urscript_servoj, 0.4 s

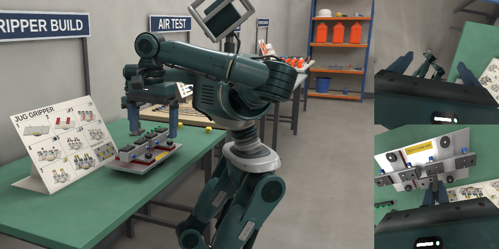R joints 78 48 -72 125 -91 102 -64, 358 -167 180, -1 0 -100, 64 76 0, 10. L joints 143 72 -123 106 -71 103 -103, 381 383 316, 0 0 -100, 71 -71 0, 110. Torso joints 390. Base. Camera 532 1264 578, -25 -93 -27, -96 26 0
servoj([1.3670, 0.8412, -1.2565, 2.1853, -1.5800, 1.7781, -1.1186]) # right
rq_move(233) # right
servoj([2.5041, 1.2633, -2.1491, 1.8536, -1.2311, 1.8061, -1.8037]) # left
rq_move(0) # left
set_torso([0.390])
set_base([0.000, 0.000, 0.0000])

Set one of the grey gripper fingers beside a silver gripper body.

servoj([1.3679, 0.7905, -1.2653, 2.1880, -1.5945, 1.7774, -1.0671]) # right
rq_move(255) # right
set_base([0.000, 0.000, 0.0001])
